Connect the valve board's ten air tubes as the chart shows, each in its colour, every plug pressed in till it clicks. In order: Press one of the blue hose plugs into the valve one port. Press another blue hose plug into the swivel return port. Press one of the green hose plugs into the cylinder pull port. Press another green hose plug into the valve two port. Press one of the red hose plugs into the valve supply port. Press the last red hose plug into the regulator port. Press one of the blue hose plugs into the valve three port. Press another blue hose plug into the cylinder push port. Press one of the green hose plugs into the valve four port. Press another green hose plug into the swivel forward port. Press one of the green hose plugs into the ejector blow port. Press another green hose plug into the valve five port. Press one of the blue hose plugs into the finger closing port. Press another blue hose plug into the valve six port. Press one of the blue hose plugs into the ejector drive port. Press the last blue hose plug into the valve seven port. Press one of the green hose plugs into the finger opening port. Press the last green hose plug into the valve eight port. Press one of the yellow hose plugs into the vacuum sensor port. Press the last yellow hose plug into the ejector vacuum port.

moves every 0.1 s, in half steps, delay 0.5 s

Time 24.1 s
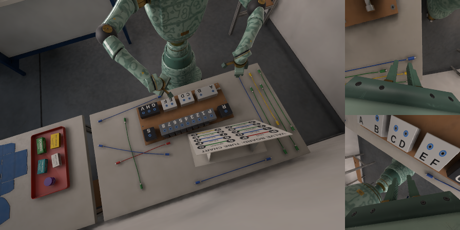C571 R481714366516590541454543422024e426635387 L588727389522597507509491599024e600666453

R504498494489464536500e569512505 L495506485495482489500
R506500493483456526500 L493506486496484491500
R507500492483452515500 L494504487496486491500
R506500490484452508500 L496502491494488492500
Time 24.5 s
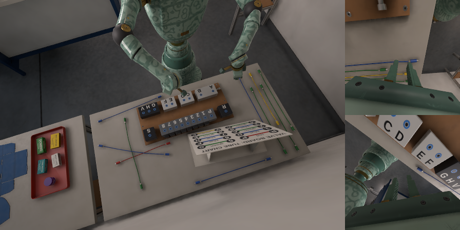C571 R482714365474589536463525411024e446636385 L587728386528596508496493600024e595666449

R505500491486462504500 L497502493496490495500
R505500496494480501500
hold
R500498500500500500500
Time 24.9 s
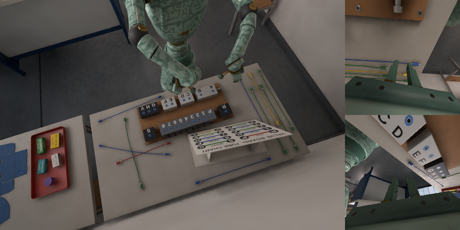C571 R483714363446582516485509401024e457635387 L585730383533594510482496598024e589666445

hold
hold
R499500503
hold
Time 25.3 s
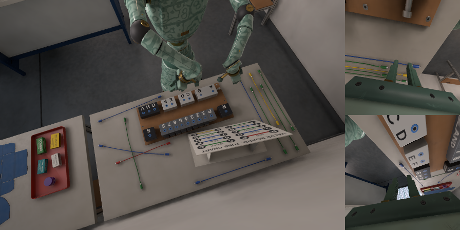C571 R484714362442581497508502400024e458633387 L585731381535593510476499597024e587667444

R499498503
hold
R498498501
hold
L500498500499500498500
R502500499498494501500 L500500500499498498500
R502500499496488502500 L497500499499498498500
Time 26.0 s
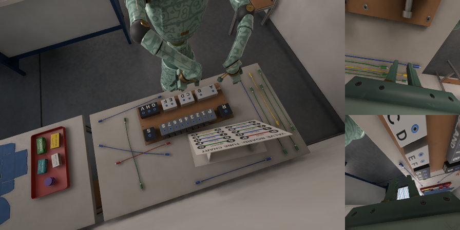C571 R484714362442581497507502400024e458633387 L585731381535593509476499597024e587667444

R502498499496490502500 L497500499499498498500
hold
hold
hold
hold
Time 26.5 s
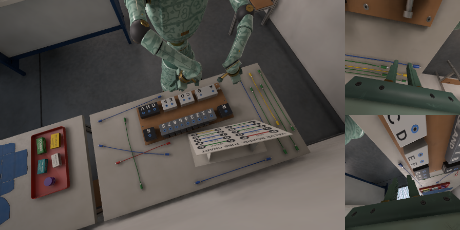C571 R484714362442581494511501401024e458633387 L585731381536593509476500597024e586667444

B503497498
B506493496
B509489495
B512486493
B514483491
B517479490
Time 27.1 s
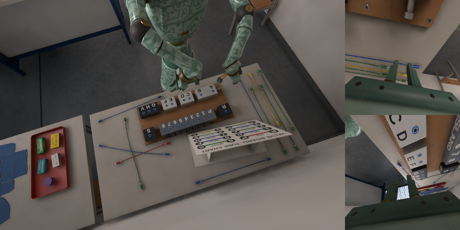C571 R484714361442581492513500401024e458632387 L585731381536593509475500597024e586667443

B519477489
B521475487
B521474486
B522474487
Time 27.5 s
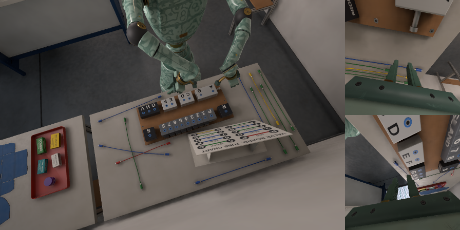C571 R479714356441581493511500401024e452632381 L579731373537593509477500597024e581667435

B522474487
B522473486
B521474487
B520477488
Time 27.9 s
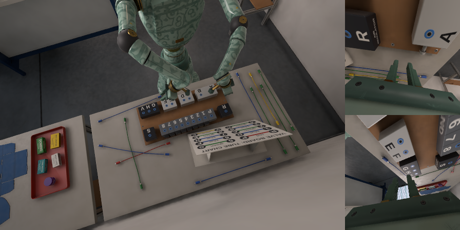C571 R468714345441581496508500400024e442632370 L569731359537593507480500598024e572667420

B517479489
B515482491
B513485492
B510488494
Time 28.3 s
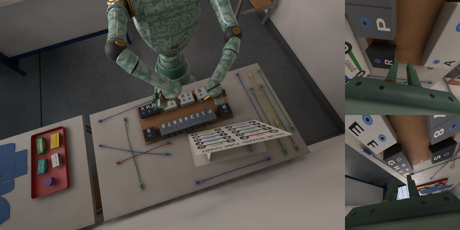C571 R455714333441581498504500400024e430632360 L557731343537593506484500599024e563667404

B507492496
B504495498
hold
hold
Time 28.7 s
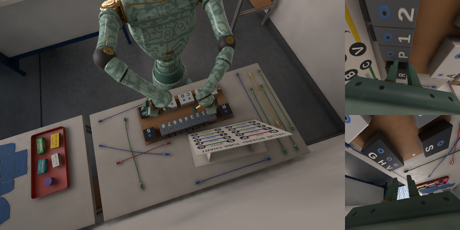C571 R445714324441581500501500400024e421632352 L547731331537593505487500599024e555667392

B501499499
B502498498
B503497498
B503496498
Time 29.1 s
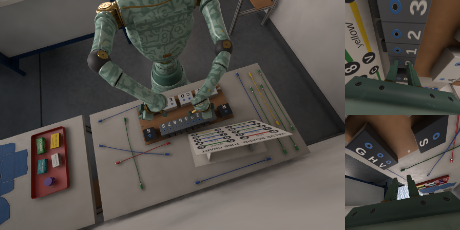C571 R441714321441581500500500400024e419632350 L543731327537593504488500599024e553667389

B504495498
B504495498
B505494497
B506493496
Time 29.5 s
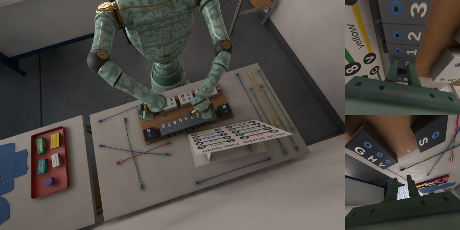C571 R440714320441581501499500400024e418632349 L542731326537593504489500599024e552667388

B506493496
B506493496
B506492496
B507492496
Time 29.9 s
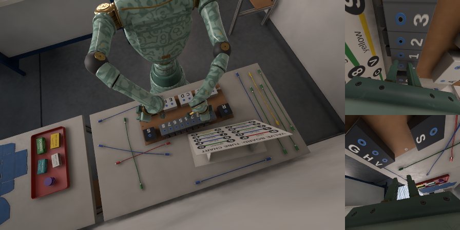C571 R438714318441581501499500400024e415632347 L540731323537593504489500599024e550667385

B507492496
B507492496
B507492496
B507492496
